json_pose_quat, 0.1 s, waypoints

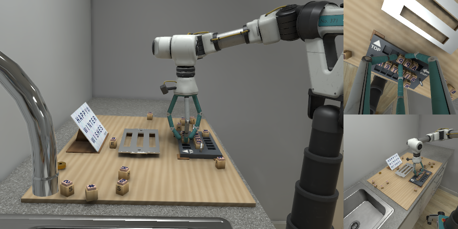R 452 -195 45, -6 2 -100, -40 -92 1, 28, tips 0 -19 198, 19 10 199, -19 10 199. Base. Camera 935 611 360, -45 -86 -25, -89 46 5
{"arm": {"position": [0.452, -0.195, 0.045], "rotation": [0.003, -0.978, 0.206, 0.030], "gripper": 0.028, "thumb": [0.000, -0.019, 0.198], "index": [0.019, 0.010, 0.199], "middle": [-0.019, 0.010, 0.199]}, "base": [0.000, 0.000, 0.000]}

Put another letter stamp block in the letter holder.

{"arm": {"position": [0.452, -0.195, 0.047], "rotation": [0.000, -0.978, 0.206, 0.026], "gripper": 0.031, "thumb": [0.000, -0.021, 0.199], "index": [0.018, 0.010, 0.200], "middle": [-0.020, 0.010, 0.199]}}
